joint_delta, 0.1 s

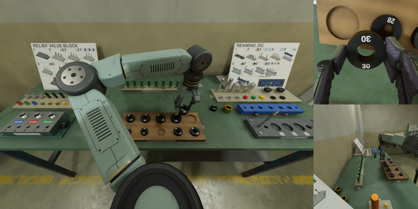R joints -44 111 75 119 65 93 93, 591 -135 84, 0 1 -100, -15 99 1, 58. Torso joints 585. Base. Head 0 46. Camera 237 0 475, 69 0 -72, 0 -100 0

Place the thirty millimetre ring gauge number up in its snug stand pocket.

R557483492510510508414490
